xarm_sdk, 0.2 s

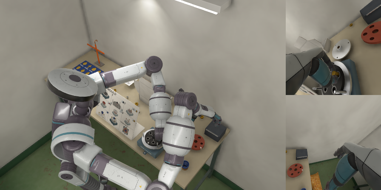R 723 -124 1328, 0 0 -100, 100 0 0, 119, tips 21 -14 152, 30 130 154, 6 130 155. L 516 86 920, -24 9 -97, -34 -94 -1, 5, tips 21 -39 153, 24 -74 155, 9 -55 79. Base. Camera 388 -939 2440, 2 69 -72, 100 -7 -4
right.set_servo_cartesian([723.5, -124.2, 1327.8, 179.8, -0.2, 90.0])
right.set_gripper_position(850)
right.move_thumb(21.3, -13.6, 151.9)
right.move_index(30.0, 129.6, 153.6)
right.move_middle(5.7, 130.3, 154.5)
left.set_servo_cartesian([516.1, 86.0, 920.3, -179.5, 15.2, -19.5])
left.set_gripper_position(38)
left.move_thumb(21.3, -38.8, 152.9)
left.move_index(24.1, -73.6, 154.7)
left.move_middle(9.0, -55.5, 78.5)
base.move(0.0, 0.0, 0.0)

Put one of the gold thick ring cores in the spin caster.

right.set_servo_cartesian([723.5, -124.3, 1327.7, 179.8, -0.2, 90.0])
right.move_thumb(21.2, -13.5, 151.9)
left.set_servo_cartesian([515.8, 85.9, 915.7, -179.5, 15.2, -19.5])
left.set_gripper_position(0)
left.move_thumb(23.1, -51.3, 149.3)
left.move_index(25.9, -61.8, 151.0)
left.move_middle(9.0, -55.5, 78.4)
base.move(-0.2, 0.0, 0.0)
